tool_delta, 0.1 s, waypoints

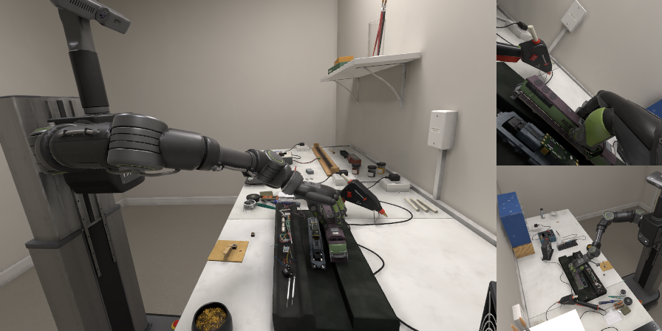R 191 305 553, 26 96 -5, 94 -26 -20, 19, tips 16 33 113, 25 68 113, 7 67 114, -11 68 111, -28 65 99. Camera 391, -2 25 97, 100 8 0

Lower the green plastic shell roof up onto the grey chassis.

R500500499500500499485t501508498i499496499m500496499r500498500l500500500
